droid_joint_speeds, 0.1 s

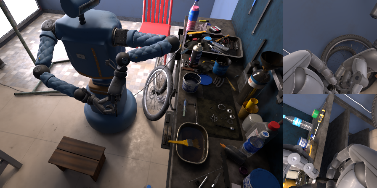R joints 83 -5 -91 71 -84 9 -93, 504 310 85, -42 91 4, 81 40 -44, 0, tips 17 36 107, 24 52 109, 6 45 63, -14 43 56. L joints 141 74 -117 130 76 -66 52, 503 304 134, 0 -1 -100, -99 12 0, 11, tips 17 -33 124, 25 -60 125, 6 -61 124, -13 -41 62. Torso joints 214. Camera 1057 563 876, -63 -13 -76, -20 98 0

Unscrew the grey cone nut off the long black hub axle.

[0.00, 0.00, 0.00, 0.00, 0.00, 0.00, 0.00, 1.00, 0.000, 0.000, 0.000, 0.000, 0.000, 0.000, 0.000, 0.000, 0.000, 0.000, 0.000, 0.000, -0.12, -0.59, 0.09, 0.07, -0.29, -1.03, 2.12, 1.00, 0.000, 0.000, 0.000, 0.000, 0.000, 0.000, 0.000, 0.005, -0.009, 0.000, 0.010, -0.018, 0.000]
